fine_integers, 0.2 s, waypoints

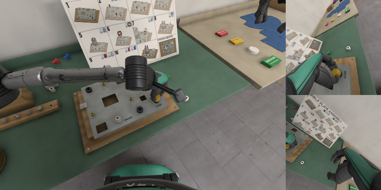R 436 -324 339, -1 -3 -100, 94 34 -2, 36, tips 15 21 125, 24 72 125, 7 72 125, -10 40 66, -21 39 59. L 406 -71 85, 0 -1 -100, -81 58 -1, 22, tips 14 -26 125, 25 -63 126, 6 -63 125, -10 -43 56, -22 -42 51. Base. Head -2 47. Camera 138 -3 471, 57 -2 -82, -4 -100 0
43588,-32443,33861,17997,25633,-511,3563,1470,2127,12457,2384,7212,12516,662,7167,12504,-982,3997,6567,-2131,3861,5932,40639,-7052,8520,14360,-27932,116,2228,1448,-2581,12465,2456,-6272,12619,605,-6346,12534,-977,-4312,5582,-2191,-4188,5095,0,0,0,-361,8177

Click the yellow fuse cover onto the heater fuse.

43585,-32431,33866,17996,25633,-510,3575,1478,2140,12457,2371,7236,12538,665,7173,12500,-987,3992,6571,-2074,3868,5884,40638,-7057,8517,14358,-27932,114,3646,1448,-2081,12465,2355,-7272,12519,604,-7138,12528,-977,-4112,5982,-2091,-3988,5395,-2,-18,-2,-365,8176
